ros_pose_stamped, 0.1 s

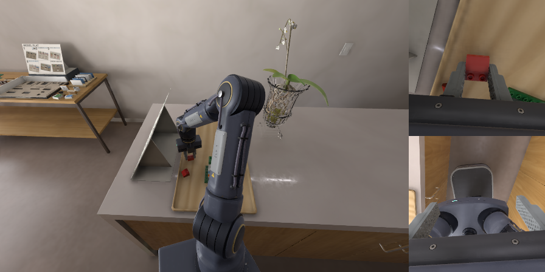R 369 -77 444, 0 0 -100, 0 -100 0, 110. L 43 586 49, 0 0 -100, 100 4 0, 30. Base. Head 76 44. Camera -9 82 681, 17 70 -70, 97 -24 0
right_pose: {position: {x: 0.3687, y: -0.0774, z: 0.4440}, orientation: {x: 1.000, y: 0.000, z: -0.001, w: 0.001}}
right_gripper: {position: 0.1100}
left_pose: {position: {x: 0.0434, y: 0.5859, z: 0.0492}, orientation: {x: 0.692, y: 0.722, z: -0.003, w: 0.001}}
left_gripper: {position: 0.0304}
base: {forward: 0.0000, left: 0.0000, turn_left: 0.000}
head: {pan: 1.326, tilt: 0.769}

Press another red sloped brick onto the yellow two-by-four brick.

right_pose: {position: {x: 0.3685, y: -0.0774, z: 0.4440}, orientation: {x: 1.000, y: 0.000, z: 0.000, w: 0.000}}
left_pose: {position: {x: 0.0473, y: 0.5821, z: 0.0810}, orientation: {x: 0.760, y: 0.650, z: -0.001, w: 0.004}}
left_gripper: {position: 0.0014}
